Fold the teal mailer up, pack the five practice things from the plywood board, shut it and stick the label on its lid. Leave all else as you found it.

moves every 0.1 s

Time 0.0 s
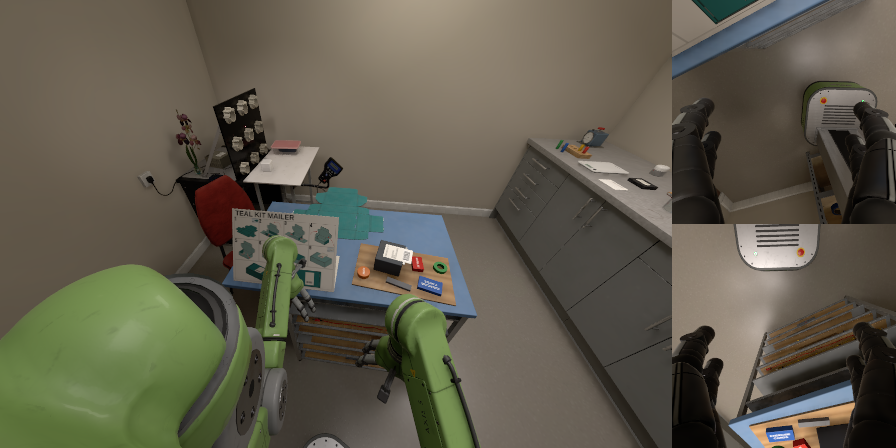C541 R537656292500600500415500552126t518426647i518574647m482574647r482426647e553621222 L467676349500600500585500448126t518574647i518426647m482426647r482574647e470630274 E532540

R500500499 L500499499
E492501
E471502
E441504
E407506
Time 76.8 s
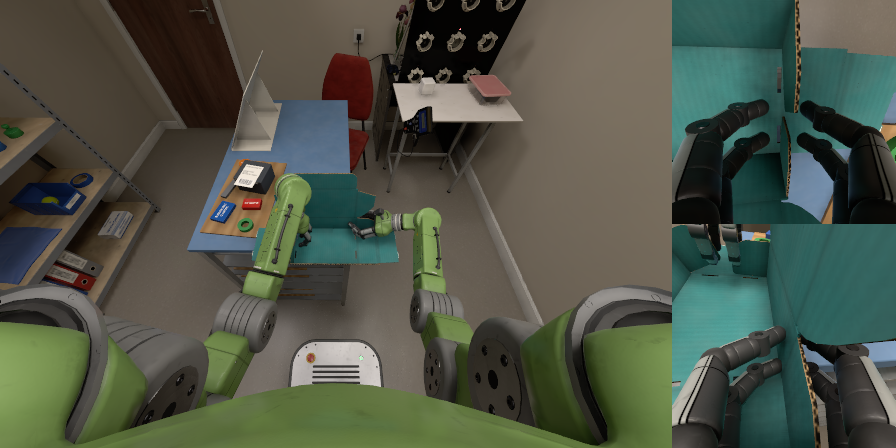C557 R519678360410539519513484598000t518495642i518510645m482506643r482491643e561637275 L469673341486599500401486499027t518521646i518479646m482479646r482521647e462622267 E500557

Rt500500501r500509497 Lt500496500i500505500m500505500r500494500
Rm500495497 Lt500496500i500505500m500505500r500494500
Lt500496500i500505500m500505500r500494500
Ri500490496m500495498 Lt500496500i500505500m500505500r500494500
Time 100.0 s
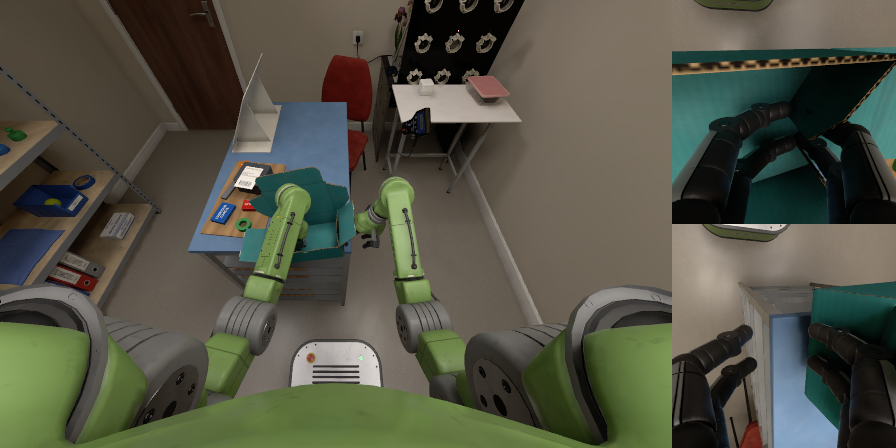C557 R520671341467594500406467495052t519463646i518531648m482532649r482463647e550634269 L466681342484599501401484500000t518515648i518499643m482505641r482519650e459625267 E500557

R483515498499504485500i500518500m500529497
R482513499i500519499m500529496
Ri500520499m500529496
Ri500520499m500528496
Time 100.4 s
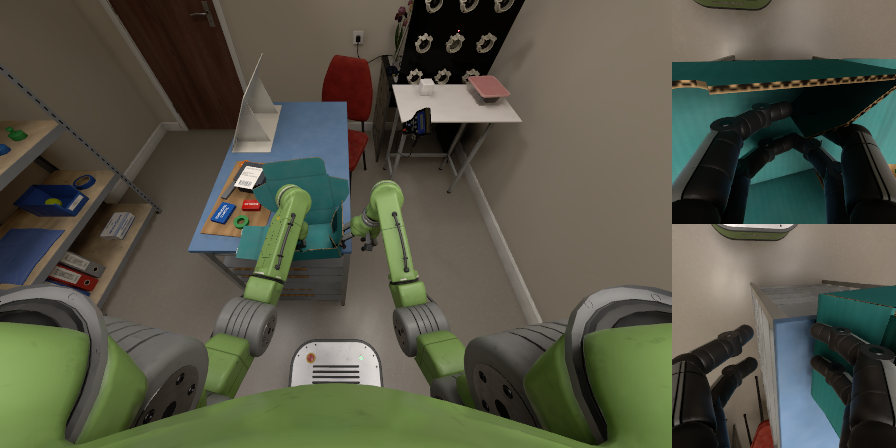C557 R519674340474597501403474499053t519464646i518533647m482536648r482464647e549635268 L466681342484599501401484500000t517516648i518500643m482502642r482510646e460625266 E500557

Ri500519499 Lr500472487
hold
Ri500500499m500513497
R500502498500500495500t500503500i500492500m500498500r500503500 Lt501476486i500525483m500525483r500461474
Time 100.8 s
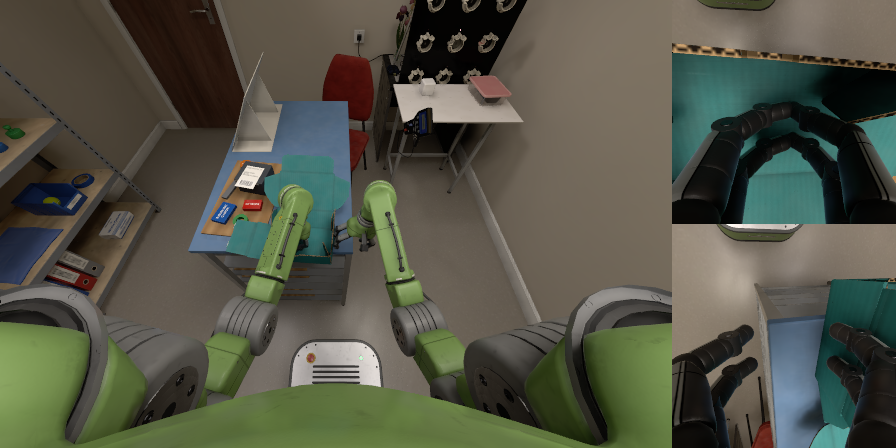C557 R518675339478598500402478499070t519464646i518551646m482553646r482464647e549634267 L469682341486599501401486500000t518509646i518501642m482501642r482510648e461625266 E500557

R500504499500500492500i500488500m500488501r500504500 Lt501470479i500533474m500532474r500453463
R500507499500499490500t500505500i500487500m500486501r500505500 Lt501469478i500533473m500533473r500453462
R501508500500500489500t500504500i500488500m500487501r500505500 Lr500453462
R503506500500500491500t500505500i500488500m500488500r500505500 Li500533473
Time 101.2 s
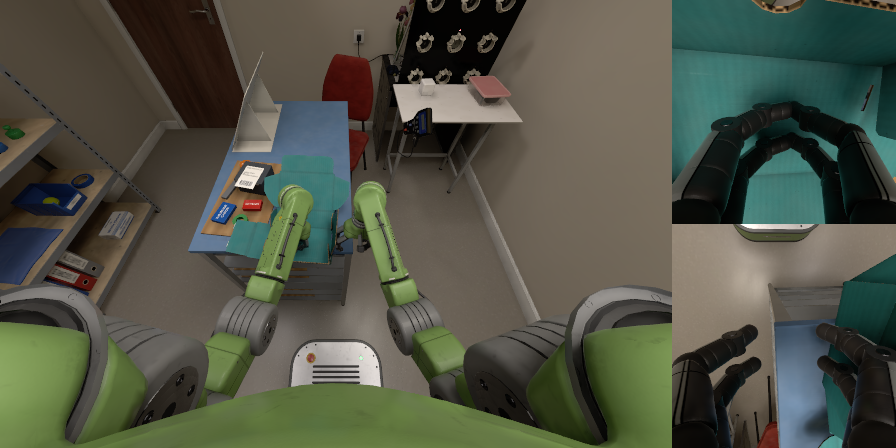C557 R519677339490599500401490499051t519469646i518536646m482541647r482468647e548634268 L469682341486599501401486499000t518509646i518501642m482501642r482508647e462625266 E500557

R504503500500500493500t500505500i500489500m500488500r500506500
R505502499500500494500t500505500i500488500m500488500r500505500
R504502499501500495500t500505500i500495500m500488500r500506500 Lt501475484i500526481m500526481r500460472
R503501499501500496500t500509500i500493500m500487500r500505500 Lt501481489i500518488m500518488r500468480
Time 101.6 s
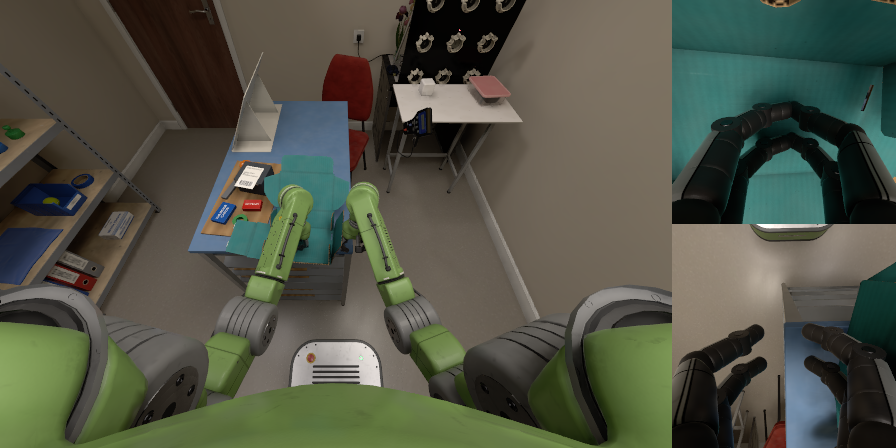C557 R521678339498600500400498499033t519475646i518524646m482527647r482475647e546634268 L469682341486599501401486499000t518509646i518501642m482501642r482509647e462625266 E500557

R502501499500500498500t500505500i500495500m500494500r500506500 Lt501488493i500510495m500510494r500477488
R502500499t500508500i500490500m500492500r500510500 Lt500495497i500499500m500500499r500487494
Ri500495500m500494500r500505500 Lt500500499i500493503m500494502r500495497
R502499500i500495500r500506500 Lt500500499m500494502r500495498
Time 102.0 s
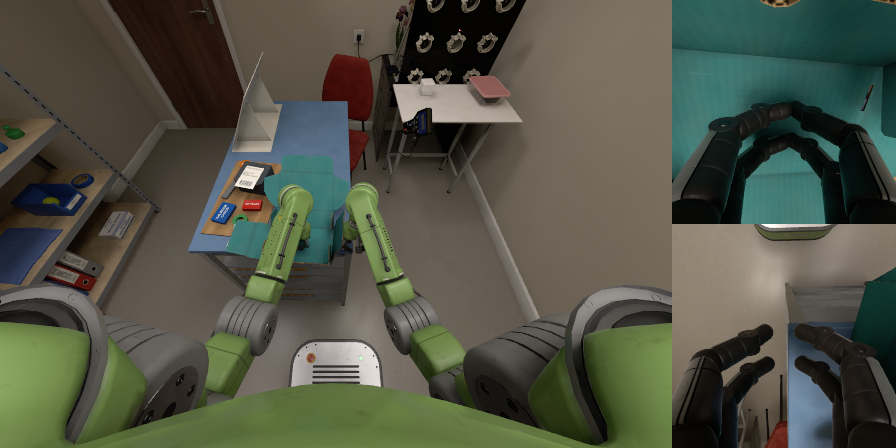C557 R521678339500600500400500499016t519484646i518516647m482517647r482483647e546634268 L469682341486599501401486499000t518510646i518499642m482497642r482508647e462625266 E500557

R502499500t500505500i500495500m500494500r500506500
Rm500494500 Lt500493496i500507496m500508496r500486493
R501498499t500505500i500495500m500494500r500506500 Lt500481489i500525484m500525484r500470481
Rt500505500i500495500m500494500r500506500 Lt500472481i500537470m500537470r500460467
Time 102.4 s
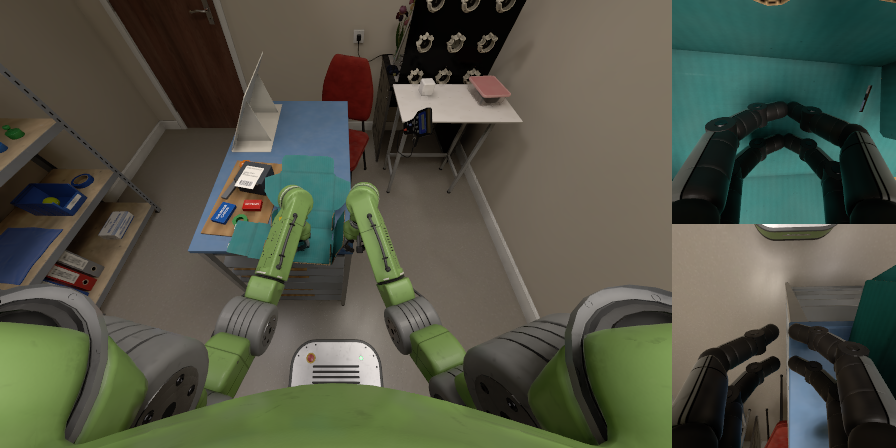C557 R522678339500600500400500499007t519489646i518512647m482511647r482489647e547634268 L469683341486599501401486499000t518508644i518497643m482495643r482505645e462625266 E500557

R501497499t500505500i500495500m500494500r500506500 Lt500479487i500528480m500529479r500468477
R500497499t500505500i500495500r500506499 Lt500486492i500519488m500520488r500476485
R500497499t500501500i500499500m500498499r500502499 Lt500506503i500492505m500490504r500505503
R500501499t500509495i500486493m500484492r500516492 Lt500507503i500491505m500490504r500506503
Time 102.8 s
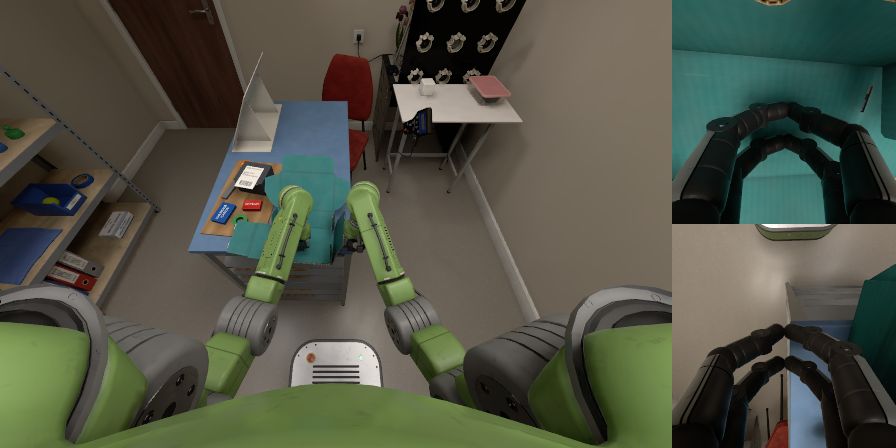C557 R522677339500600500400500499000t519494647i518508647m482507648r482493647e547634268 L469683341486599501401486500000t518508644i518497643m482495642r482505644e462625265 E500557

R500505499t500521488i500470482m500468480r500531481 Li500492504m500490503
R500508500t500530480i500458468m500457466r500543467 Lt500502501i500495503
R500510500t500523486i500467477m500465475r500535476 Lt500499500i500497502m500494502r500503501
R500508499t500515491i500476485m500474484r500526484 Lm500492502r500501501
